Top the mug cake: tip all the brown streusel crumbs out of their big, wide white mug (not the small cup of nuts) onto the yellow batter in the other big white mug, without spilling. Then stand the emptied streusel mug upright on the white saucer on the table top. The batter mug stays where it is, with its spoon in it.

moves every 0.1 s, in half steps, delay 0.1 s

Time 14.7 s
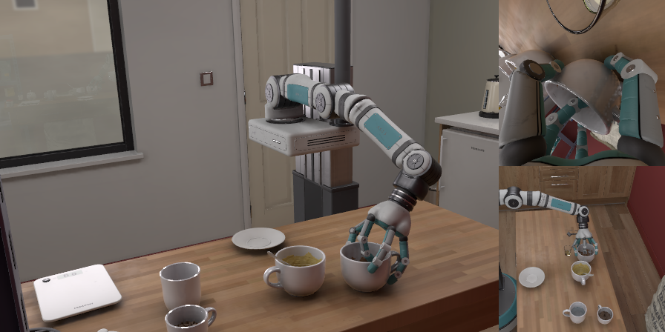C516 R561633516443577473552509415112t500443649i562482648m538556648r461555648l510503628e561556625

R495460503
R491444501499502497500
R484430499497508489500
R477426495496512480500
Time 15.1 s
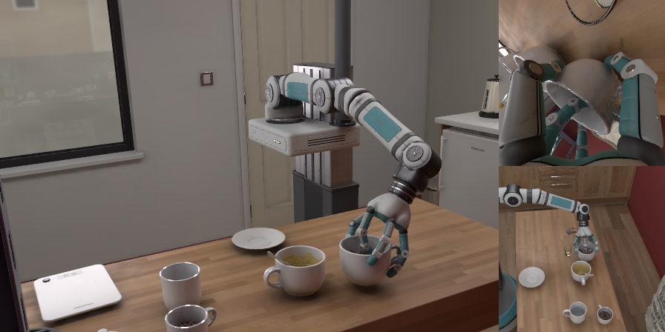C516 R560626516444578474551508414112t500443649i562482648m539556648r461556648l510503628e560548625

R471434491496516472500
R471452493498518468500
R475464494496520467500
R477468495495520469500
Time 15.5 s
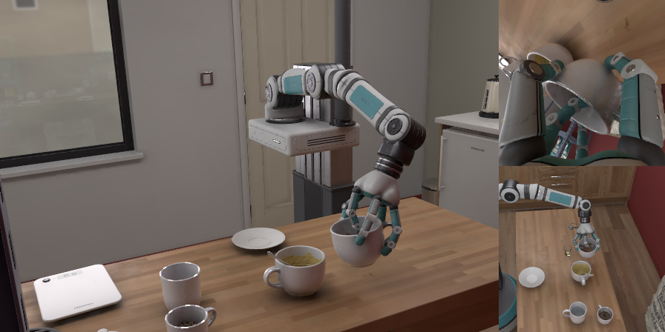C516 R555614513458588478540496409112t500443649i562481648m539556648r461555648l510503628e552539624

R478470495495520469500
R479472493494518467500
R477474493494518467500
R477478495496518467500
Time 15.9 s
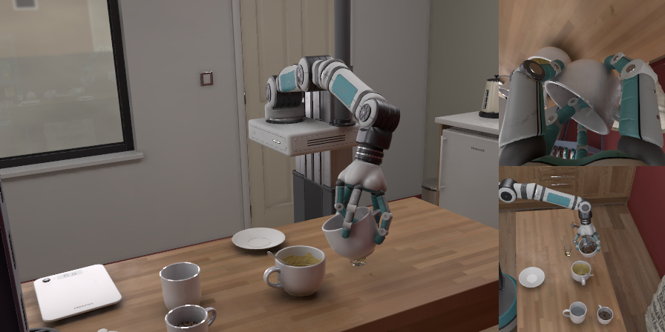C516 R550609511479595479522484404112t500443649i562481648m539556648r461555648l510503628e545533624

R478482495496518467500
R479482493496518467500
R481484494495518469500
R484488497496514474500
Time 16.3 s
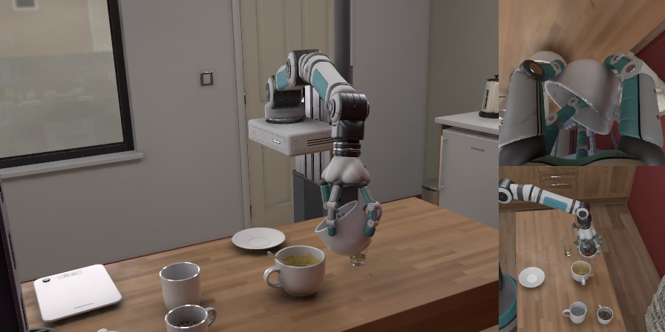C516 R546606508499597478504478403112t500443649i562481648m539556648r461555648l510503628e537530624

R489492501497510482500
R493492502497506489500
hold
hold
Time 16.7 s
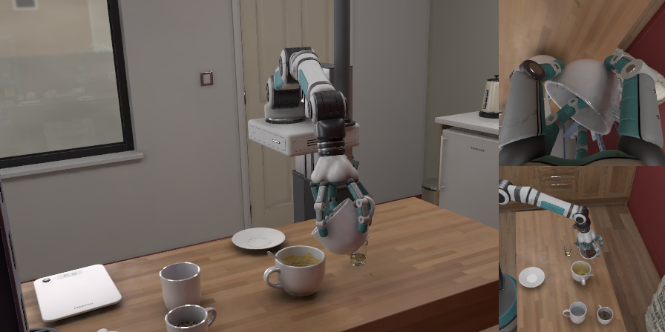C516 R545606508507597476497476403112t500443649i562482648m539556648r461555648l510503628e534528624

hold
hold
hold
R503494505
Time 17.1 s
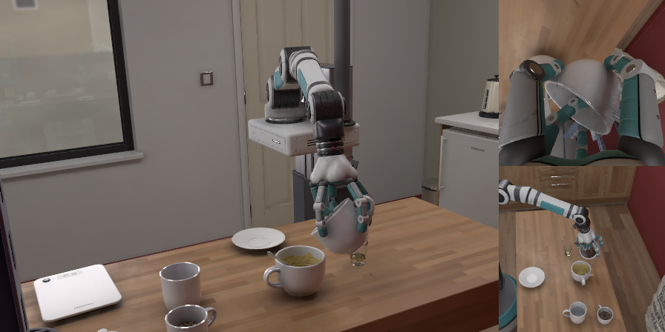C516 R545606508507597476497476403112t500443649i562482648m539556648r461555648l510503628e534528624

hold
hold
hold
hold
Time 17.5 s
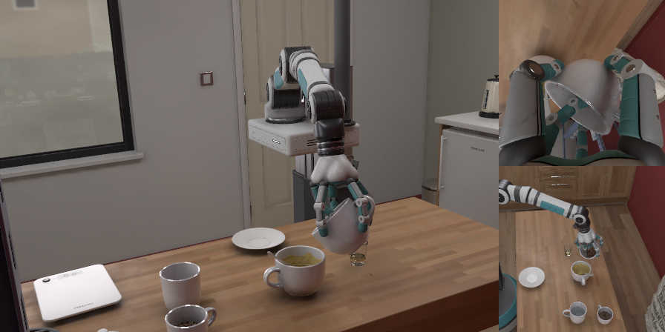C516 R545606508507597476497476403112t500443649i562482648m539556648r461555648l510503628e535528624

hold
R501494504
hold
hold
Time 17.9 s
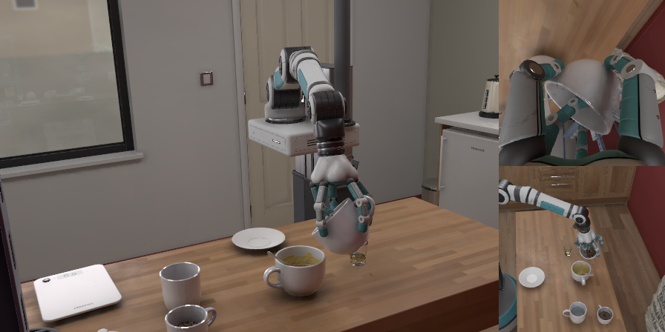C516 R545606508507597476497476403112t500443649i562482648m539556648r461555648l510503628e535529624

hold
hold
hold
hold
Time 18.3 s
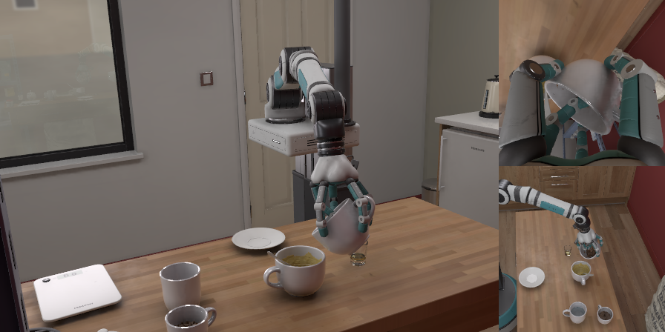C516 R545606508507597476497476403112t500443649i562482648m539556648r461555648l510503628e535529624

hold
hold
hold
hold
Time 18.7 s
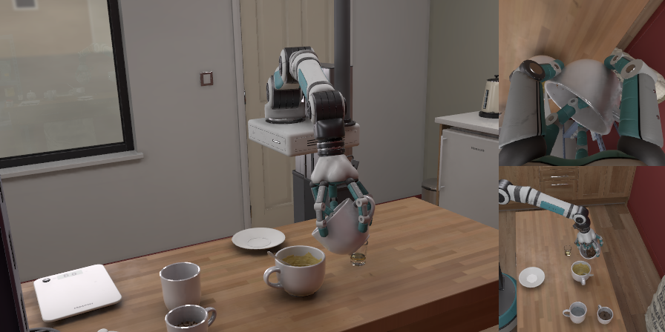C516 R545606508507597476497476403112t500443649i562482648m539556648r461555648l510503628e535529624

hold
hold
hold
hold
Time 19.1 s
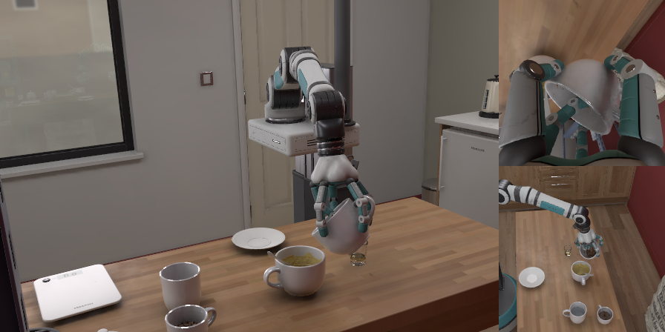C516 R545606508507597476497476403112t500443649i562482648m539556648r461555648l510503628e535529624

R499494504499502496500
R495494503499504491500
R489494501497508484500
R488494498495514475500
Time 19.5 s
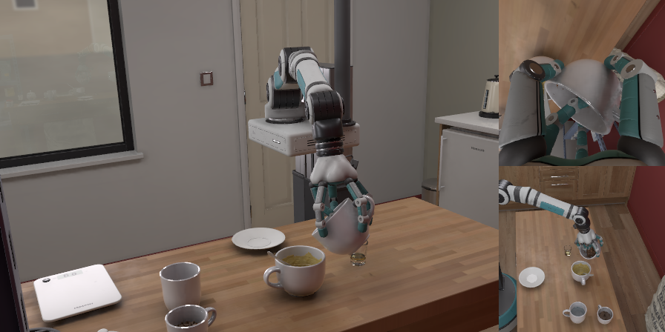C516 R545606507510596475494476403112t500443649i562482648m538556648r461555648l510503628e533528624

R486496498495516469500
R484500499496518467500
R484502499494516467500
R483502501490516465500
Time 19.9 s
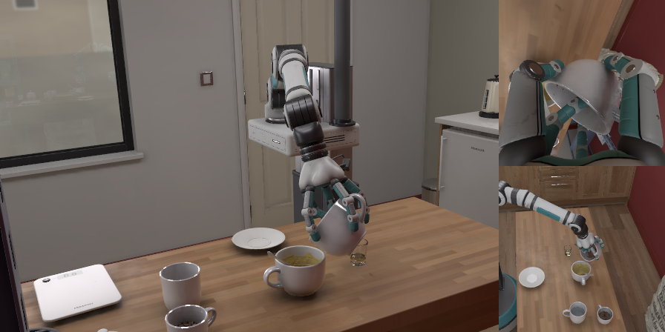C516 R542607506528591470477476406112t500443649i562482648m538556648r460555648l510503628e526526625

R482500505486514466500
R481498509481512467500
R480496510479512468500
R479498512481512469500
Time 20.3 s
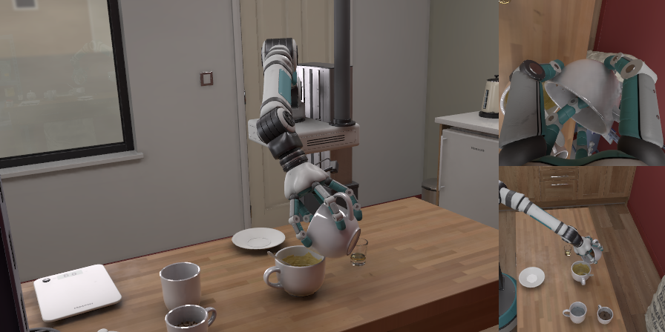C516 R538607506547576455460473413112t500443649i562482648m538556648r460555648l510503628e520519628

R479498512480512471500
R479498512479512473500
R483496514479510473500
R483496514479510474500
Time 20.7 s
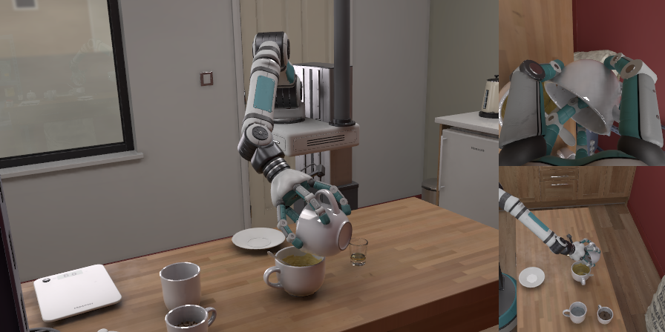C516 R534608507555560442448471420112t500443649i561482648m538556648r460555648l510503628e515517631

R486494512479510474500
R486494512480510477500
R488496513480510477500
R488496513479510479500
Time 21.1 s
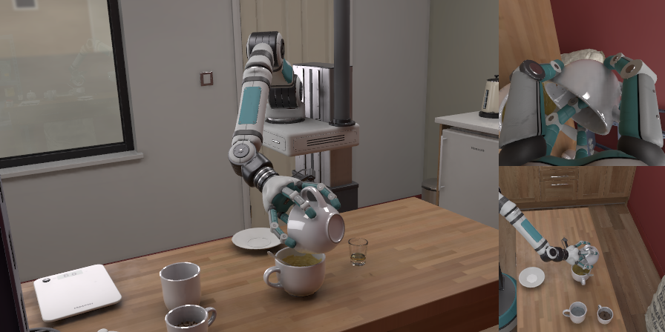C516 R531607509559541431437470428112t500443649i561482648m537556648r459555648l510503628e511517631

R487498515479510479500
R489498515479508479500
R489498513479508481500
R489500513477510480500
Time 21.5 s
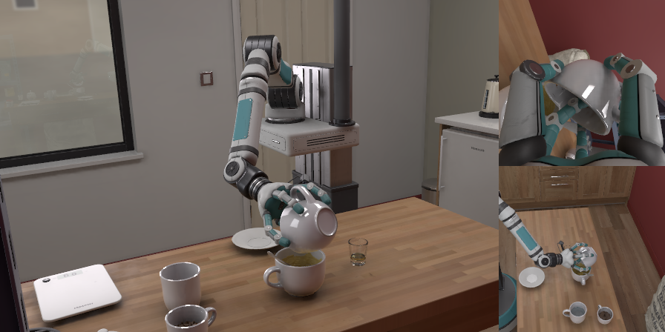C516 R528607511559521422428470437112t500443649i561482648m537556648r459555648l510503628e509521630

R491500514477510480500
R491502516479510481500
R491500514478510483500
R494502513478508483500
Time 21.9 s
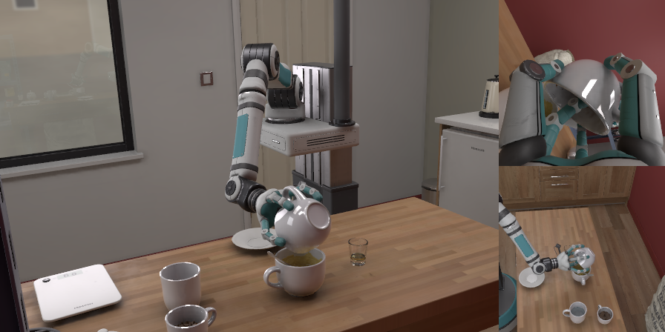C516 R526607513554500416419472448112t500443649i561482648m537556648r459555648l510503628e508527627

R496502511483506486500
R498500508490504493500
R500496506
hold
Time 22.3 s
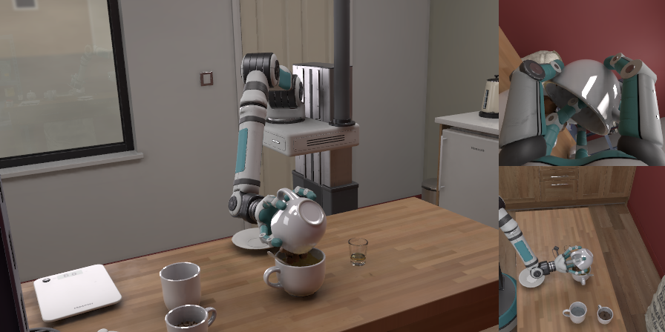C516 R524608515550488414415473454112t500443649i561482648m537556648r459555648l510503628e508532626

hold
hold
hold
hold
